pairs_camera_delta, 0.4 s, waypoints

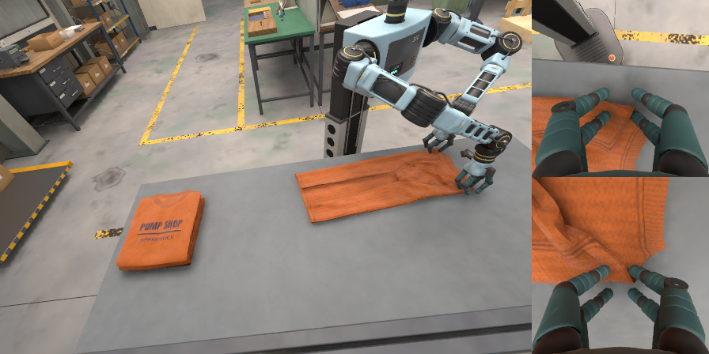R 785 45 955, 12 80 58, 99 -16 2, 23, tips 18 -21 130, 19 19 129, -19 18 130, -19 -18 130. L 767 -135 1133, 8 56 82, 99 -16 2, 28, tips 19 22 131, 19 -22 130, -19 -22 130, -19 22 131. Base. Camera 1635, -13 -69 -71

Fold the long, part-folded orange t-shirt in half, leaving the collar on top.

R: position x=-4 y=+2 z=+1 rotation rx=-0.1 ry=+0.1 rz=-0.1 grip=-23 thumb thumb_x=+0 thumb_y=+19 thumb_z=-6 index index_x=+0 index_y=-25 index_z=-9 middle middle_x=+0 middle_y=-25 middle_z=-10 ring ring_x=+0 ring_y=+25 ring_z=-10 | L: position x=-3 y=+2 z=+1 rotation rx=+0.1 ry=+0.0 rz=-0.1 grip=-11 thumb thumb_x=+0 thumb_y=-4 thumb_z=+0 index index_x=+0 index_y=+4 index_z=+1 middle middle_x=+0 middle_y=+4 middle_z=+1 ring ring_x=+0 ring_y=-4 ring_z=+1 | base forward=+0 left=+0 turn_left=+0.0
